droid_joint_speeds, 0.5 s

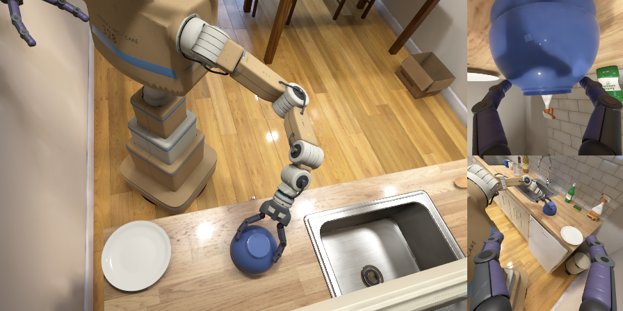R joints 109 38 -58 122 -48 22 -160, 281 13 1344, 2 90 -43, 99 4 14, 126, tips 0 -74 146, 0 74 147. L joints -38 60 52 82 -48 5 -36, 365 685 989, 82 4 -57, -3 100 2, 108, tips 0 63 146, 0 -62 147. Torso joints 558. Camera 571 613 1788, -47 -16 -87, -52 85 12

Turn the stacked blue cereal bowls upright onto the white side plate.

[0.00, 0.00, 0.00, 0.00, 0.00, 0.00, 0.00, 0.00, 0.000, 0.000, 0.000, 0.000, 0.000, 0.000, 0.01, 0.00, -0.01, -0.01, 0.01, 0.00, 0.00, 0.30, 0.000, -0.014, 0.003, 0.000, 0.028, 0.003, 0.000]
